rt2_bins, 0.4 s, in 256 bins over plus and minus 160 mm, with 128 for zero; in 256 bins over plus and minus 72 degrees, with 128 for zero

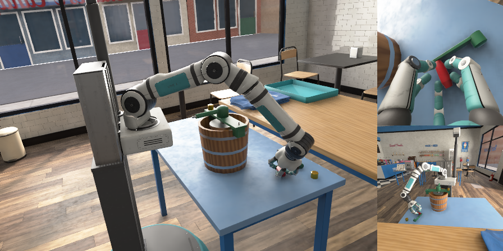R 619 -162 756, 8 64 -77, -9 -76 -64, 41, tips 0 -27 146, 27 -9 147, 20 21 147, -20 21 148, -27 -9 147. Base. Camera 38 -1109 1412, 18 91 -37, 97 -23 -10

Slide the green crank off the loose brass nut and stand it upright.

0 128 127 127 128 128 128 200 128 130 128 122 130 126 122 124 125 133 123 125 133 129 127 128 128 128
